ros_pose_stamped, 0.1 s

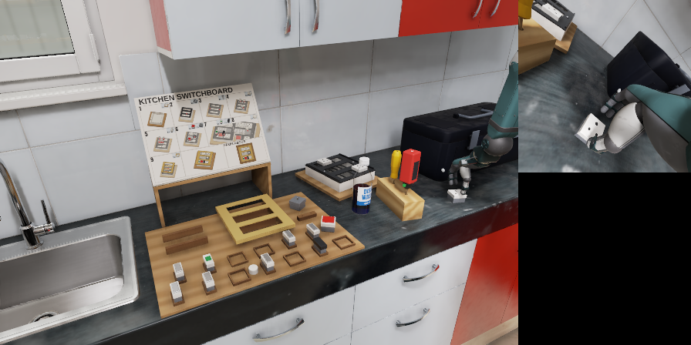R 53 -450 59, 0 -3 -100, -5 -100 3, 53, tips 15 13 125, 21 81 125, 4 81 125. Base. Camera 787 585 652, -3 -91 -42, -100 6 -6
pose: {position: {x: 0.0533, y: -0.4501, z: 0.0594}, orientation: {x: 1.000, y: -0.023, z: -0.001, w: 0.014}}
gripper: {position: 0.0534}
thumb: {thumb_x: 0.0153, thumb_y: 0.0125, thumb_z: 0.1246}
index: {index_x: 0.0206, index_y: 0.0806, index_z: 0.1253}
middle: {middle_x: 0.0040, middle_y: 0.0813, middle_z: 0.1251}
base: {forward: 0.0000, left: 0.0000, turn_left: 0.000}

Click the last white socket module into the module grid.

pose: {position: {x: 0.0543, y: -0.4499, z: 0.0524}, orientation: {x: 1.000, y: -0.019, z: -0.001, w: 0.014}}
gripper: {position: 0.0536}
thumb: {thumb_x: 0.0154, thumb_y: 0.0124, thumb_z: 0.1246}
index: {index_x: 0.0206, index_y: 0.0808, index_z: 0.1253}
middle: {middle_x: 0.0040, middle_y: 0.0810, middle_z: 0.1252}
